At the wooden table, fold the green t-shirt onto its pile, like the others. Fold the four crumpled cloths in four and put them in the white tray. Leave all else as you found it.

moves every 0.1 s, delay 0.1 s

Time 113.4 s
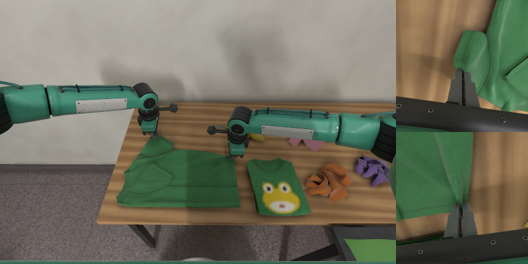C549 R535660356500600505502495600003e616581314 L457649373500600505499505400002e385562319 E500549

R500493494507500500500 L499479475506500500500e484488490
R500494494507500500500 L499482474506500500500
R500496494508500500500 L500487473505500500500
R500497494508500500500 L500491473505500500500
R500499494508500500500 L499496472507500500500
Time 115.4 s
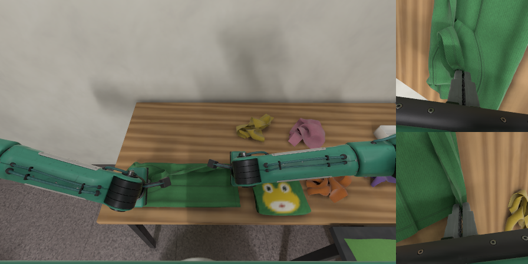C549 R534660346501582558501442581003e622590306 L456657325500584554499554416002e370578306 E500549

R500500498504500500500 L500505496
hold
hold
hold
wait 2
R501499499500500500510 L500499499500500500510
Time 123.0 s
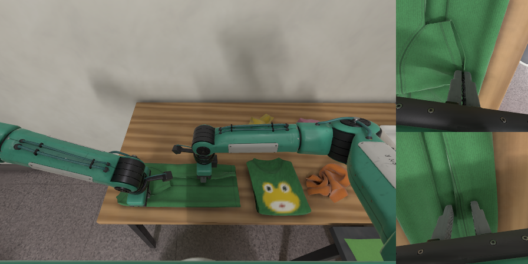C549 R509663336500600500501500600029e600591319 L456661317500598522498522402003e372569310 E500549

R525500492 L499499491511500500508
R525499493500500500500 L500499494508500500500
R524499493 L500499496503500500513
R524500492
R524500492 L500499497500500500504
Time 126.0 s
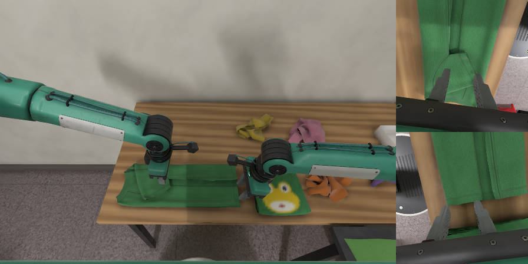C549 R535652316473596503502498600040e639583291 L476641328493600499492498400036e393553325 E500549

R494504489501501509500 L540491526494496501500
R494503490501500509500 L539493524495496501500
R495504492501500509500 L537494520495496501500e540502513
R496504493501500509500 L535497517495497502500
R496503494501500509500 L536501513498498502500
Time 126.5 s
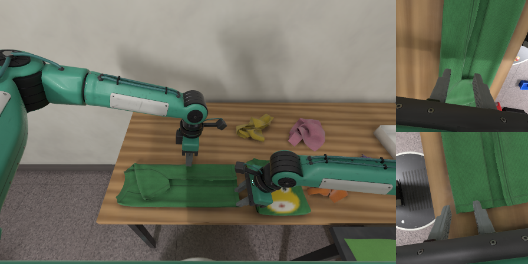C549 R533655312457590505503496600037e643586283 L497637340491599487499487401036e415554332 E500549

R497503496501501509500 L537506510501500503500
R498503498 L539511509503500503500
R499503498500500502500 L541516509503500503500e551511504
R498502499e499499502 L541521508503501503500
R498503499 L539523507504501503500
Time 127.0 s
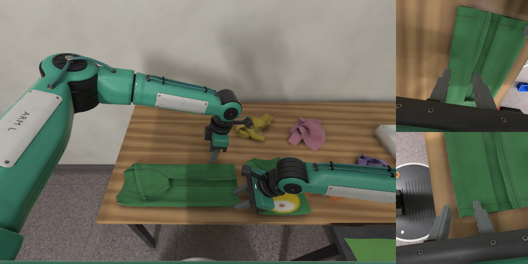C549 R532656311450586505504496600037e645586280 L518644345485598489500489401036e440559335 E500549

R498503499 L535522506504500503500
R499504498 L530523504503500503500
R499502499 L522520503503501502500
R499502499 L515518502503501502500
R498502499 L507514501
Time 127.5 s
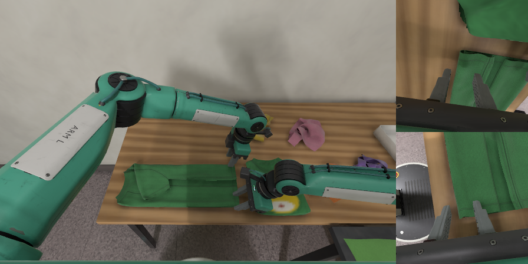C549 R532659311450586506504496600037e644587280 L532656348479598494500494400036e459568331 E500549

R498502499 L502511499
L499508499501500500500
R499500499 L499506499
hold
hold
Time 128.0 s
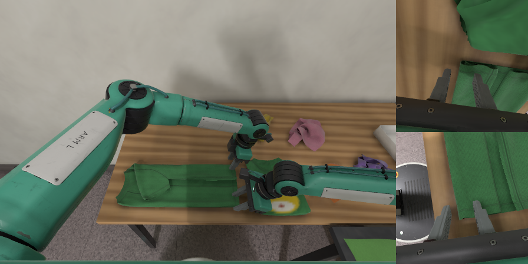C549 R531660311450586506504496600037e644588280 L533660348479598495500495400036e461571331 E500549

L499499499
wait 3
R498499499
L498498500
R498499499
hold
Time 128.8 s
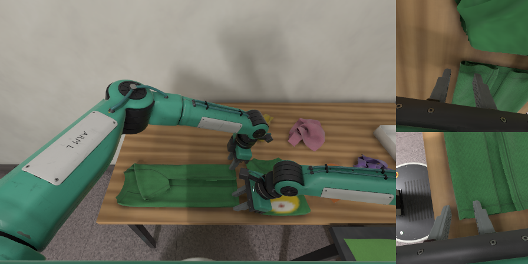C549 R531660311450586506504496600037e644588280 L533660348479598495500495400036e460571331 E500549

hold
hold
R499502499 L500502497
R499505500 L501505496
R499508500 L502508495
R499508500 L502508496
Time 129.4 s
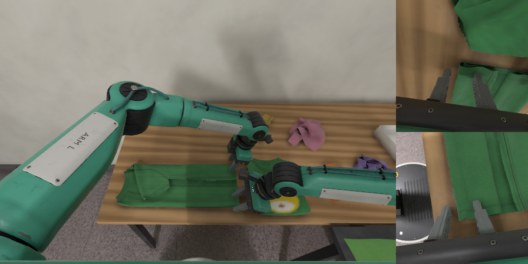C549 R531662311450586505504496600037e643589281 L534662347479598495500495400036e461573330 E500549

R499507499 L500507497
R500506499 L499506498
R500505499 L499505499
R499503499 L499503499
R499502499 L499501500
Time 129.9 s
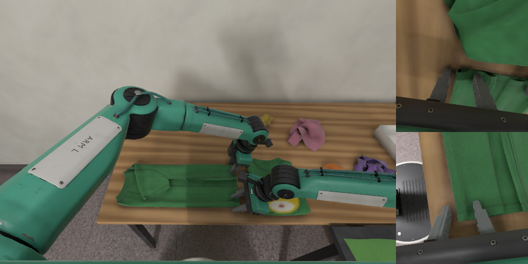C549 R531665311450586506504496600037e643591281 L534666346479598495500495400036e462575330 E500549

hold
L499501499
hold
R499500499500500500494 L499501499500500500494
R499500500 L499501498
R499501501501501500495 L499501497500500500492
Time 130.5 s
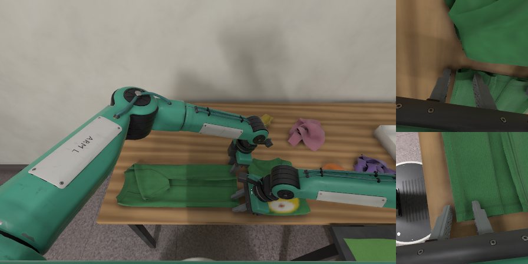C549 R531665311450586506504495600031e643591281 L534666346479598494500494400031e462575330 E500549

R500501502 L499501497
R500500502501501499495 L498501497499500500495
R499500502501501499500 L499501496498499500500e501500499
R499501502501501500496 L499501497498499500496
R499500502502501500500 L499501496498499500500
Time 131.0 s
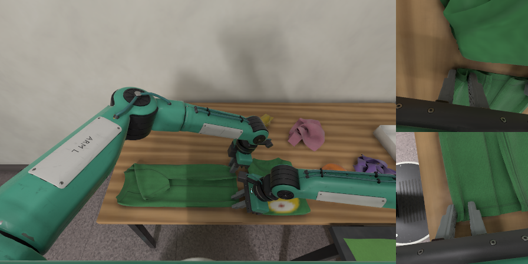C549 R531665313450586509505493600017e643591280 L534666345479597492500492400017e463575330 E500549

R499500502502501500495 L499501496498500500495
R499500502503502500500 L499501497497500500500
R499500502503502500497 L498501497497499500496
R500500502503502500500 L498501496497499500500
R500500502503502499497 L499501496497499500497
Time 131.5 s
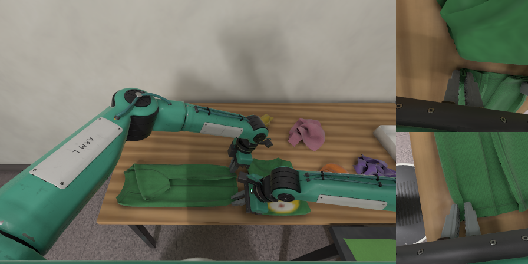C549 R531665314450586514508489599010e643592279 L534665344479597487501487401009e462576330 E500549

R499500502503502499500 L499501497496499500500
R499500501503502500500 L499501497496499500500
R499500500503502500500 L499501497496499500500
R499500500504502500500 L499501497497499500500
L499501498498500500490
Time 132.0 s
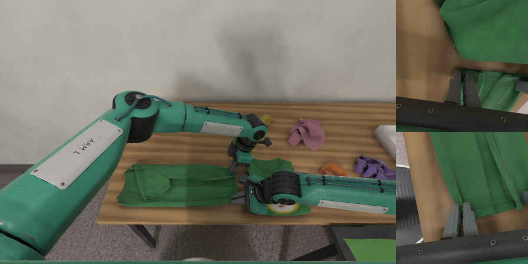C549 R531665315451585520511484598005e643594277 L534665343479596481503481402005e463578329 E500549

hold
hold
hold
R501497499500500498500 L500498499499500498500
R503494499501501496500 L501494499499500497500
R504489499502501496500 L502489499499499497500
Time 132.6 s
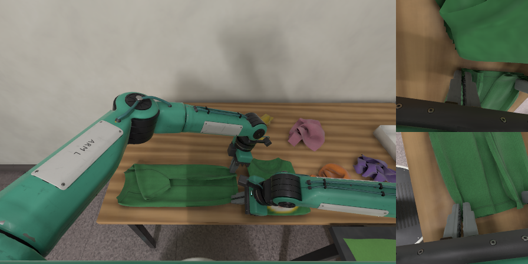C549 R532664315453585522512482598005e643593277 L534665343480596479503479402004e462578329 E500549

R505485498502500496500 L504485500498499497500
R506482498501500496500 L504483500498500497500
R505482498501501496500 L504483500498500496500
R504482499501501495500 L503482499499500495500e496491504
R503482499501500494500 L503481499499500495500
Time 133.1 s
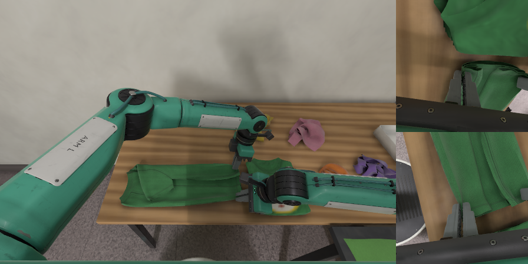C549 R535656314459588524512479597005e645590278 L536657343486596476502476403004e459574331 E500549

R503480499501500494500 L503479499499500495500
R503478499501500494500e498489510 L503478499499500494500
R503477499501500494500e498488511 L503477499499500494500
R503477499501500494500e497488511 L502476499499500494500
R503477499501500494500 L503476499499500495500
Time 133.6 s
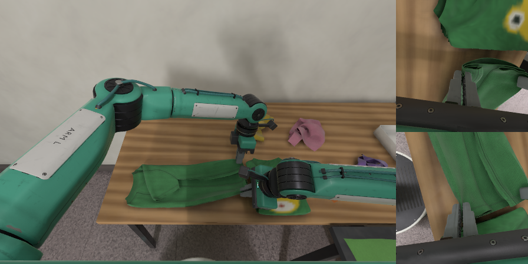C549 R537645314469591526509476597005e644584282 L538646343496597475499475403004e453569332 E500549

R502477500500500494500 L503476499499500495500
R502479499500500494500 L502478499499500495500
R502481499501501494500 L502479499499500494500
R501483499501501494500 L501482499499499494500
R501485499501500494500 L501485499499500494500
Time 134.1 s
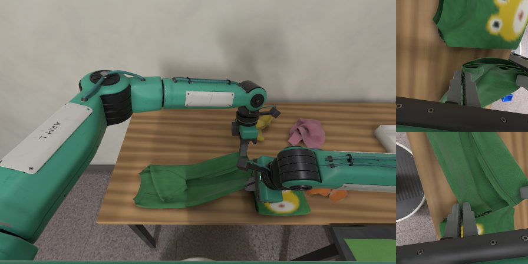C549 R539635314479594527508474596005e641580288 L540635343505596473497473404004e448566334 E500549

R500489500501500494500 L500489499499500495500e493497501
R500493500500500494500 L500492499500500495500
R499496499500500496500 L500496499500500496500
hold
hold
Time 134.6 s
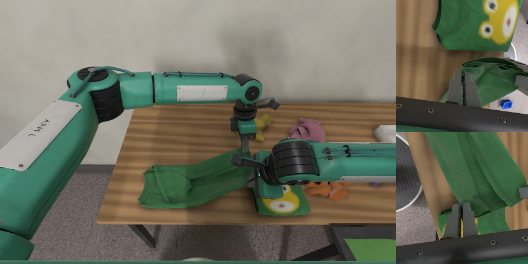C549 R539631314487595528505473596005e638579293 L541631343513595472495473404004e445565334 E500549

hold
hold
hold
R496498499500500498500 L495497498500500498500
R493496499500500497500 L492495498500500496500
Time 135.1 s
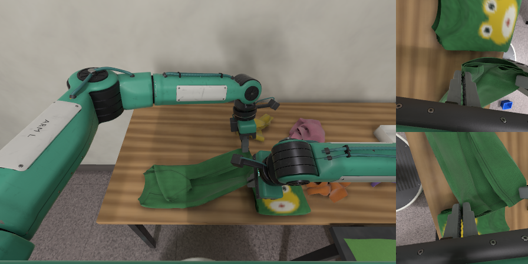C549 R539631314488595528505473596005e637579294 L540631343514595472495473404004e443565334 E500549

R487493499500500497500 L486493498500500495500
R483491498500500497500 L482492498500500495500
R479490498500500497500 L478490497500500495500
R477489499500500497500 L475489497499500495500
R476489499500500497500 L474489498499500496500e468499497
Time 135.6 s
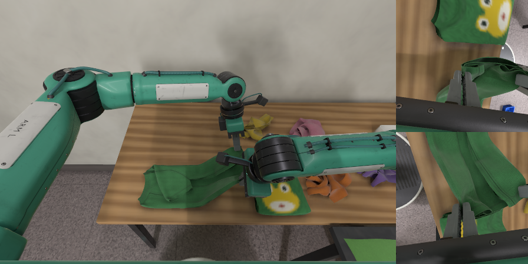C549 R530626314493596527504473596005e626580306 L531627342522594473492474404004e429565334 E500549

R475490499500500497500 L474490498499500496500e468497496
R474491498500500496500 L474490498500500495500
R473491498501500495500 L473491499500500494500
R471491499501500495500e459489526 L471491499500501494500
R470492500500500495500e457478525 L469492499500501494500
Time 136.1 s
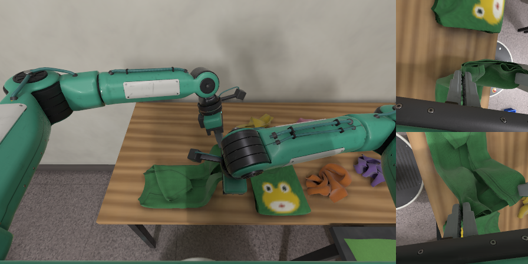C549 R517622313500596528502472596005e606578320 L517622342531591472490474404004e411565331 E500549

R469492499500500495500e457472524 L468492499500500494500
R468493499500500496500e455469520 L468494499499500494500
R468495499500500496500e457477516 L469495499499500494500
R469496499500500495500e457477513 L470496499500500494500
R470499499500500495500e457477510 L470499499500500494500
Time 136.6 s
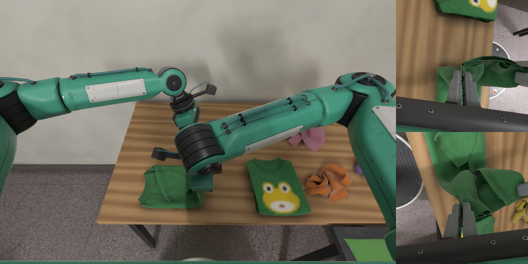C549 R501619314508596527499473596005e583564330 L501619342541587472487475404004e393567323 E500549

R470501499500500496500e461485507 L470502498500500494500
R470504499500500497500 L470505498500500494500
R471507499500500496500 L470506499500500495500
R471509499500500496500e463499501 L471509499500501495500
R472510499500499496500e463488499 L472510499500501494500e477508480
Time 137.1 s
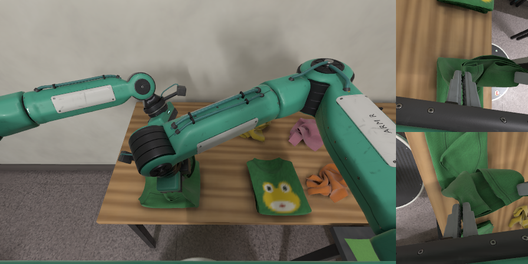C549 R485622314516595527497473596005e562560333 L485622343550582472484477404004e377572313 E500549

R474511499500499497500e466488499 L474511499500500494500
R476511499501500497500e469499497 L476511499500500494500e489505488
R478514499500500496500 L478514499500500495500e484511482
R480516499500500496500 L479516500500500495500e486513482
R480520499500500496500 L479521499500500495500
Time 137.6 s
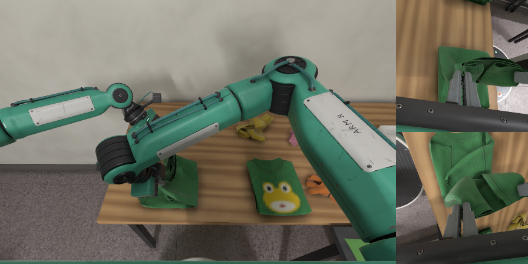C549 R472630314523593527495474596005e544560331 L473630343558576471482478404004e367577303 E500549

R480522499501500496500 L480523499500500496500
R482523499500500495500 L482523498500500496500
R484520499500500496500 L484520499500500496500
R489515498500499496500 L489516499501500495500
R493509499501499496500 L493510499501499496500
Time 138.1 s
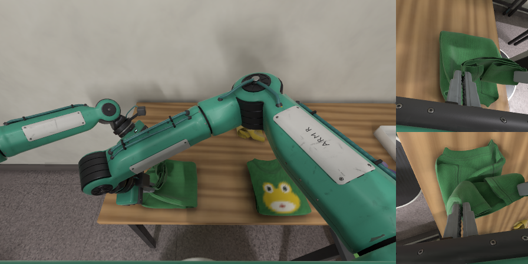C549 R463641314531591527493474596005e531566327 L464641343564571471480480404004e363583295 E500549

R497505499 L497505499500500497500
R500501499 L500501499500500499500
hold
hold
hold
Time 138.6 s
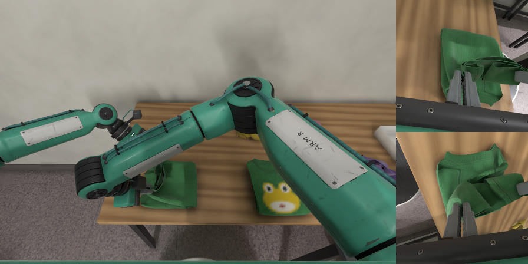C549 R462642315533590527492474596005e529567327 L463642343566569472480480404004e362584294 E500549

hold
R501499499 L502499499
R502499499 L503498499
hold
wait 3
R502501499500500499500 L501502499
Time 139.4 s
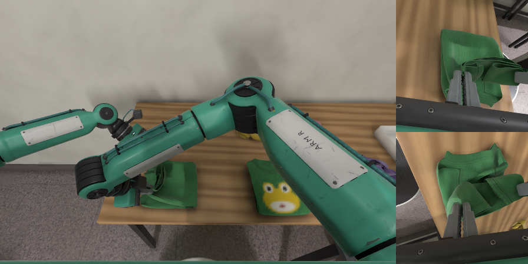C549 R463642314533590527492474596005e529567327 L463642343566569472480480404004e362584294 E500549

R502504499 L502504499500501499500
R503508499500500498500 L503507499500501498500
R504511499 L504510499500500498500
R505513499500500499500 L504513499e504506502
R505514499500500499500 L505515499500500499500e505507503
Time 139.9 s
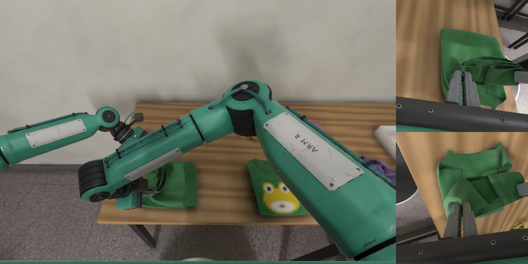C549 R464647314535590527491474596005e529570326 L464647343568568471479481404004e364587295 E500549

R505515499500500498500 L505515499500500498500e505508503
R505515499 L505516498
R504513499500500499500 L504514499500500499500
R504512499500500499500 L504512499500500499500
R503509499500500498500 L503508499501500498500
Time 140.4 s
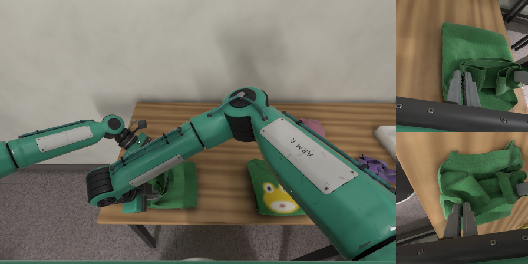C549 R466654314538589527490475596005e528574325 L466654343570566471478481404004e366591295 E500549

R503506499 L503505499
hold
L501500499
R501499499
hold
R500499499500500500508 L501499499500500500510
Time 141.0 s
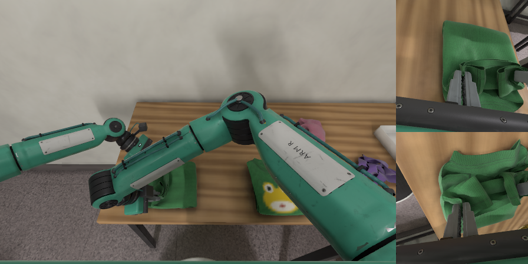C549 R466656314539588527490475596005e528575325 L467656343571565472478482404004e366592295 E500549

L501499499500500500509
L501499500
R501499498
R501499498500500500513 L501499500500500500513
hold
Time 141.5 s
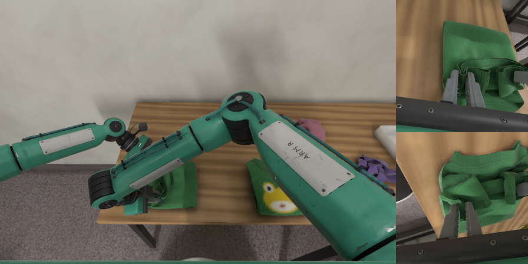C549 R466656314539588527490475596026e528575325 L467656343571565472478482404025e366592295 E500549

R500499498500500500504 L500499500500500501505
R500497497501500502500 L499496501500500503500
R500493497501500504503 L498493501500500506503
R501488497500500506500e509490505 L498489501500500508500
R501485497500500506504 L498485501500500508504
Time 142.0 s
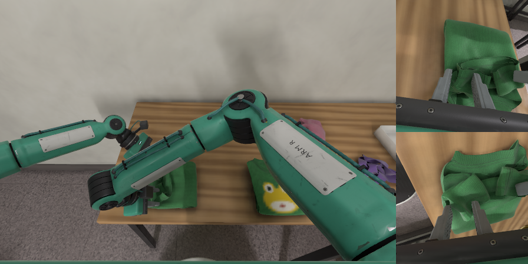C549 R466654313535590527491474596033e530573326 L466654344566570472480480404033e366589297 E500549

R501482496500501505500 L498482501500500508500
R500482496500500505503 L497481502500500508503
R500482497500500506500 L498481502500500508500
R502484497500501506500 L499483502500501508500
R507486497500504505500 L503486502501504508500
